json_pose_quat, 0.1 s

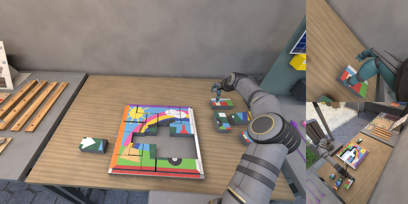R 664 -149 91, 0 0 -100, 100 5 0, 70, tips 13 -2 105, 18 80 106, 3 80 106. Base. Camera 22 161 670, 70 5 -71, 7 -100 0
{"arm": {"position": [0.664, -0.149, 0.091], "rotation": [0.002, -0.690, -0.724, 0.000], "gripper": 0.070, "thumb": [0.013, -0.002, 0.105], "index": [0.018, 0.080, 0.106], "middle": [0.003, 0.080, 0.106]}, "base": [0.000, 0.000, 0.000]}

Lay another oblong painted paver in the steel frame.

{"arm": {"position": [0.663, -0.148, 0.092], "rotation": [0.001, -0.690, -0.724, 0.001], "middle": [0.003, 0.081, 0.106]}, "base": [0.000, -0.039, -0.001]}
